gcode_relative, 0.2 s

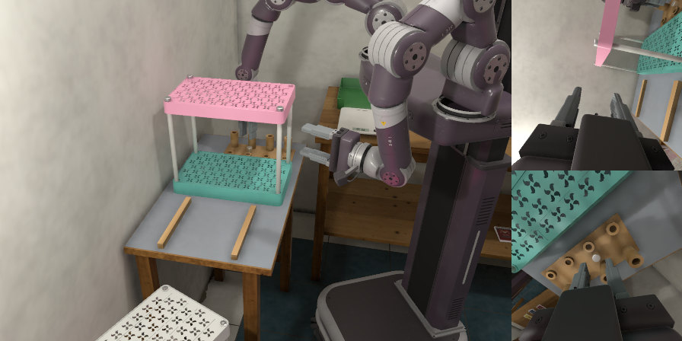R 400 -422 82, 0 0 -100, 58 -81 0, 31. L 366 48 289, 66 -75 2, 2 -2 -100, 54. Base. Camera 738 990 819, -21 -83 -52, -97 25 -1

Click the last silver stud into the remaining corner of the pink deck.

T1 G91 G1 X-0.7 Y2.4 Z-28.8 A0.2 B-0.4 C0.5 S31.4
T2 G91 G1 X-0.2 Y0.4 Z0.1
